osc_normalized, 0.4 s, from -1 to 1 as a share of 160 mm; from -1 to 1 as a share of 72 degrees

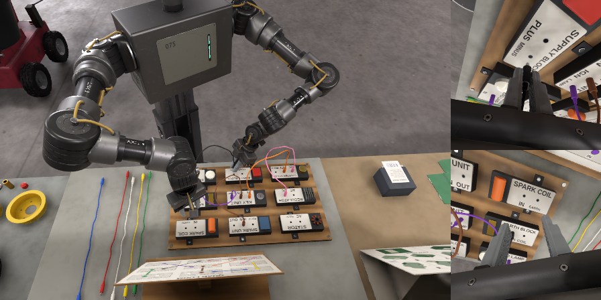R 492 -227 202, 0 0 -100, 3 -100 0, 44. L 375 34 90, -8 -43 -90, 99 -17 0, 11. Base. Camera 891 -348 1032, -52 34 -79, 55 84 0

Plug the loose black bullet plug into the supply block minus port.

[0.000, 0.000, 0.000, 0.000, 0.000, 0.000, 0.20, 0.005, -0.002, -0.022, 0.000, 0.000, 0.000, 1.00, 0.000, 0.000, 0.000]
